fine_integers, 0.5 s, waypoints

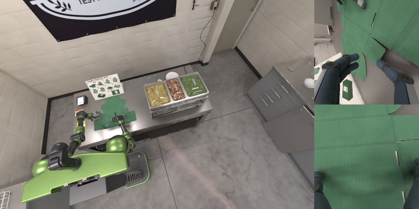R 611 -71 1, 47 -4 -88, -2 -100 3, 126, tips 0 -103 127, 12 102 129, -12 103 128. L 713 157 48, 25 -74 -62, -19 59 -78, 40, tips 0 32 147, 12 -26 147, -12 -26 147. Base. Camera -130 -469 1575, 44 -8 -89, -28 -96 -5
61067,-7065,69,30146,-269,7597,12610,0,-10280,12681,1151,10155,12906,-1152,10301,12792,71330,15685,4767,-4279,26706,-12882,4037,0,3182,14655,1152,-2565,14684,-1152,-2564,14684,0,0,0

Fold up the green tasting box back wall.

60555,-7303,-1981,29913,-59,7403,12610,0,-9106,13577,1151,10236,12832,-1152,8780,13808,71208,12386,9348,-4294,26694,-13038,3253,0,2352,14467,1152,-2576,14679,-1151,-2575,14678,-8,-10,-3
